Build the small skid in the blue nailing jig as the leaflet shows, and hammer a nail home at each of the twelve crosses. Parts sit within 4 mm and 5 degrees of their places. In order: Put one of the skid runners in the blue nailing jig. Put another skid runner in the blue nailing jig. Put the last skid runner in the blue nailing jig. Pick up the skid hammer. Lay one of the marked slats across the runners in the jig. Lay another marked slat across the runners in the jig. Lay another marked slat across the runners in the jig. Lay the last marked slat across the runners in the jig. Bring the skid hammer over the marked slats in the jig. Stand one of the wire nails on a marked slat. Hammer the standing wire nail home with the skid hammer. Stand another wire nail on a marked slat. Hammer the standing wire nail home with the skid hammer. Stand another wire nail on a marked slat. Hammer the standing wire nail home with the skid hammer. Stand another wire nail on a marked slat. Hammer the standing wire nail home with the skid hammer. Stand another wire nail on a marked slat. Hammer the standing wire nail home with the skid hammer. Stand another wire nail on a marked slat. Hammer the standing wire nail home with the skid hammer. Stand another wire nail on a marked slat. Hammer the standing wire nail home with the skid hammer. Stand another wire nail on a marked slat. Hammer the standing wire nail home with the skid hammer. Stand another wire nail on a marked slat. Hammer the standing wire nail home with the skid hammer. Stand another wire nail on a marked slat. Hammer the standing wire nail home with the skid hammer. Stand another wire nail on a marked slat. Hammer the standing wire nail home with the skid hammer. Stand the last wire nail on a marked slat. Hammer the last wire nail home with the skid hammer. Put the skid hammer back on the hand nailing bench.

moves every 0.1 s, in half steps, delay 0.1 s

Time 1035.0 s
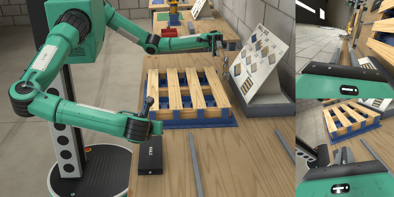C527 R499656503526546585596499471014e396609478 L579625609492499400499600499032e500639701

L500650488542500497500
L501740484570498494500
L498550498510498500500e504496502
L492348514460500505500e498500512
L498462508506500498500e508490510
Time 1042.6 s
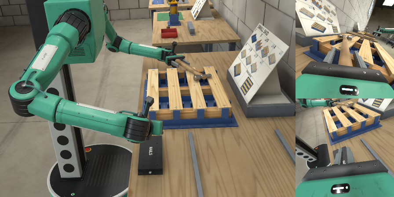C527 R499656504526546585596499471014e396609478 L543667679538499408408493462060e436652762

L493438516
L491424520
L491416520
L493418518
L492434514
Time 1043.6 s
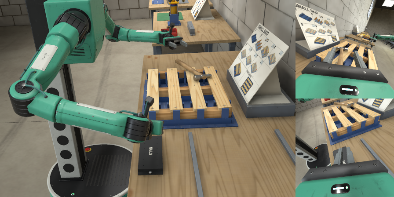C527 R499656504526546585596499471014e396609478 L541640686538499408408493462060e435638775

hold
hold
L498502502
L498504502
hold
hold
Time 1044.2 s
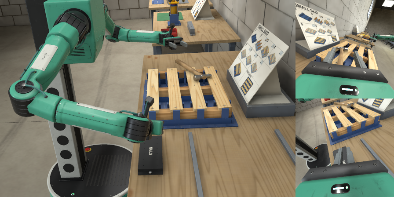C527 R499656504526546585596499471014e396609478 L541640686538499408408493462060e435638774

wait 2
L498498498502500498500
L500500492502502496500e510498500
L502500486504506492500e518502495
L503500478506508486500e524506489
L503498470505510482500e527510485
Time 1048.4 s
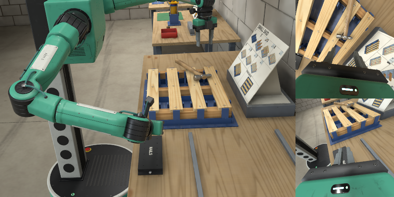C527 R499656504526546585596499471014e396609478 L565623629500600500592500539057e519566711

L493546520
L489570530
L487586538e497540530
L487594540498500500500
L487590538
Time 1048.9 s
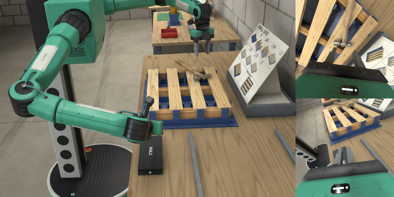C527 R499656504526546585596499471014e396609478 L563640636500600500592500538054e518573717

L489586532
L489580524500502500500
L493568516e498530502
L496556508500500500500
L498546504
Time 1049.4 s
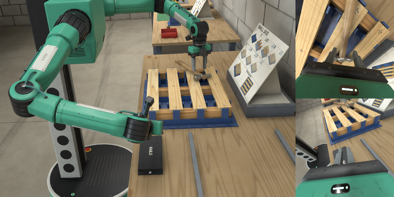C527 R499656504526546585596499471014e396610478 L560661643500600500593500538054e517584723

L498540502
L498520500
hold
L498498502
hold
hold
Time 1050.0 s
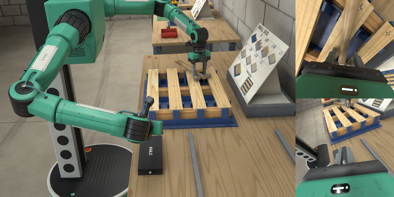C527 R499656503526546585596499471014e396610478 L560669643500600500593500538054e516589722

hold
hold
L500496502
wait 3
L498498502500500500460
L498498502500500500460
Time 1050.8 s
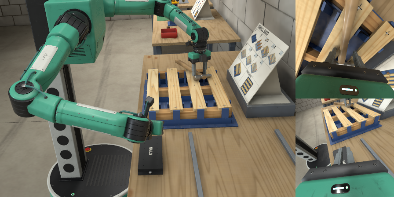C527 R499656504526546585596499471014e396610478 L560668643500600500593500538054e516589722

L498498502500500500460
L498498502500500500473
L498498502
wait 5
L498484502
L498458502
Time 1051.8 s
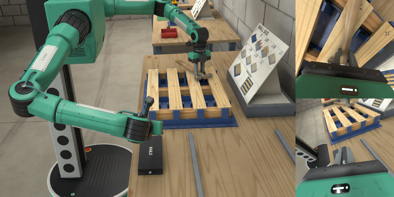C527 R499656503526546585596499471014e396610478 L560668643499600500593501538023e517589721

L500436510498506498500
L499426522498516500500e495462524
L499442536500524500500e493470528
L502470546500530500500e491482530
L504492552500534500500e487496536
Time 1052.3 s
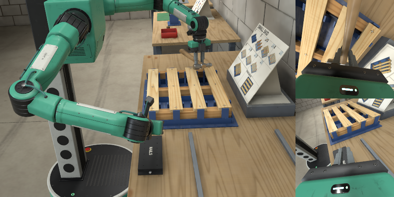C527 R499656504526546585596499471014e396609478 L561655648500600500597500525023e515582727

L504494552500538500500e487496534
L502496554500538500500e485496537
L502492554500536500500
L502494554500536500500
L502494552500536500500
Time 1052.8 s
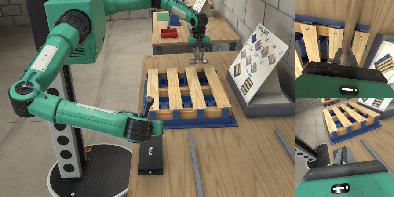C527 R499656504526546585596499471014e396610478 L562654662499600500599501489023e511580737

L502496554500534500500
L504494552500534500500
L504494552500536500500
L502496552500536498500e483496529
L502498554498536498500e483494529
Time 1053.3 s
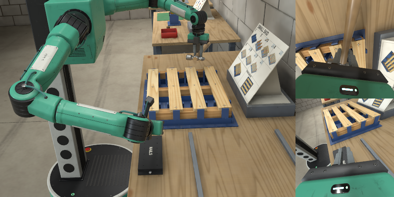C527 R499656504526546585596499471014e396610478 L563654676499600500590501456023e507581747

L502498554498536500500
L502500554500536500500
L502498552500536500500
L502500552500536500500
L502500554500536500500
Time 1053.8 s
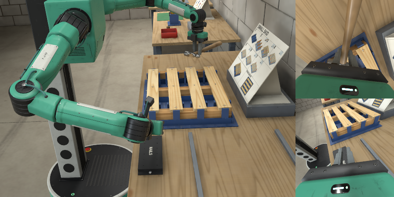C527 R499656504526546585596499471014e396609478 L564655690499600499569500428023e501580755

L502500554500536500500
L502500554500536500500
L504500552500536500500e485496519
L504500552500536498500e487494516
L502504552500536498500
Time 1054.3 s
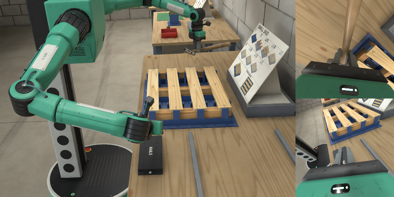C527 R499656504526546585596499471014e396609478 L566656704499600499540500408023e496581762

L502512552502536500500
L501532542502528500500
L501558528500518500500
L498572514500510500500
L498572506e508530488
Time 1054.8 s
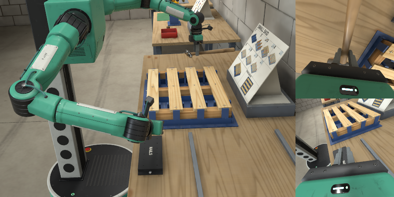C527 R499656504526546585596499471014e396609478 L566667715499600500515500401023e492584765

L498564500e510526486
L498556500e511526484
L496538500e506520490
L498514502e504508494
hold
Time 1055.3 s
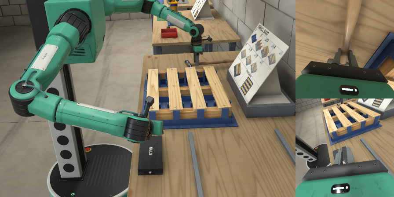C527 R499656504526546585596499471014e396609478 L566682715499600500514500401023e494591762

hold
hold
hold
L498516500
L498534500500502500500
L496536502
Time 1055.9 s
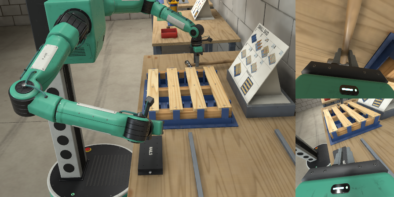C527 R499656504526546585596499471014e396609478 L567683715500600500515500401023e494592762

L498522502
L498508500
hold
hold
hold
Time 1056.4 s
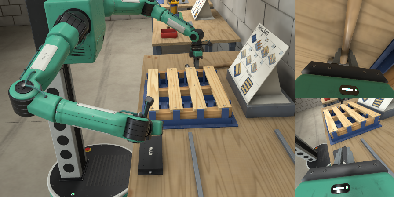C527 R499656504526546585596499471014e396609478 L566689715500600501514501401023e495595760

L498506500498500500536
hold
hold
hold
hold
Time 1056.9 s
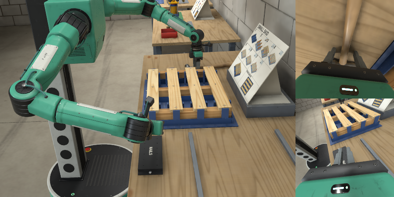C527 R499656504526546585596499471014e396609478 L567690715499600500514500401059e495596760

hold
L498494502
L498474502
L498448502
L494428502e494462514
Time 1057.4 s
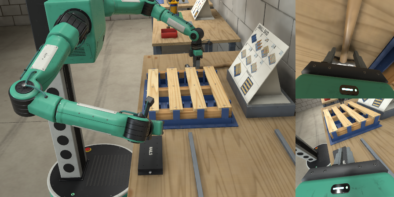C527 R499656504526546585596499471014e396609478 L566686715499600500514500401059e495595761

L486416502
L472412501
L456414502
L442418504
L436424504
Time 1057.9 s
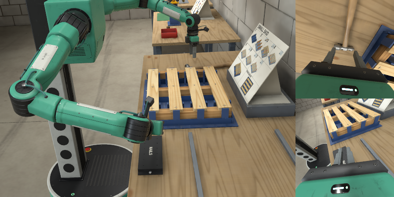C527 R499656504526546585596499471014e396609478 L559664715500600500514500401059e489584768

L444438504e465470531
L458456503
L478478501
hold
L498498502
